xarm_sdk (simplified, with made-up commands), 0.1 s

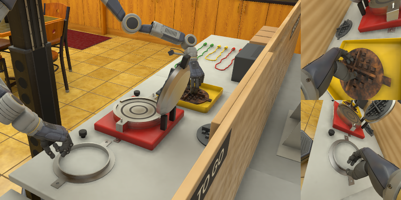R 423 -398 870, 0 0 -100, 50 87 0, 16, tips 15 31 124, 24 62 125, 6 62 125, -10 40 66, -22 39 60. L 596 339 844, 0 0 -100, -70 71 0, 37, tips 15 -21 125, 24 -73 125, 6 -72 125, -10 -40 65, -21 -39 59. Base. Camera 1046 -929 1484, -42 78 -47, 87 48 3
right.set_servo_cartesian([422.5, -398.3, 870.0, -180.0, 0.0, 149.9])
right.set_gripper_position(144)
right.move_thumb(14.7, 31.1, 124.0)
right.move_index(23.8, 62.4, 124.9)
right.move_middle(6.2, 62.2, 125.4)
right.move_ring(-10.2, 39.8, 66.3)
right.move_little(-21.6, 38.6, 59.8)
left.set_servo_cartesian([595.6, 339.2, 844.1, 179.9, 0.1, -135.3])
left.set_gripper_position(327)
left.move_thumb(14.8, -20.6, 124.9)
left.move_index(23.6, -72.6, 125.2)
left.move_middle(6.4, -72.4, 125.5)
left.move_ring(-9.6, -40.3, 65.4)
left.move_little(-21.2, -39.0, 59.0)
base.move(0.0, 0.0, 0.0)

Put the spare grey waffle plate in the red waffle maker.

right.set_servo_cartesian([422.2, -398.4, 870.1, -180.0, 0.0, 149.9])
right.set_gripper_position(142)
right.move_thumb(14.7, 30.7, 124.1)
right.move_index(24.0, 62.4, 124.9)
right.move_middle(6.1, 62.3, 125.3)
right.move_ring(-10.2, 39.8, 66.2)
right.move_little(-21.4, 38.6, 59.9)
left.set_servo_cartesian([594.9, 332.1, 871.3, 179.9, 0.1, -135.3])
left.set_gripper_position(330)
left.move_thumb(14.8, -20.1, 124.3)
left.move_index(23.6, -73.0, 125.3)
left.move_middle(6.4, -72.9, 125.6)
left.move_ring(-9.5, -40.0, 66.2)
left.move_little(-20.9, -39.0, 59.6)
base.move(-0.1, 0.0, 0.0)
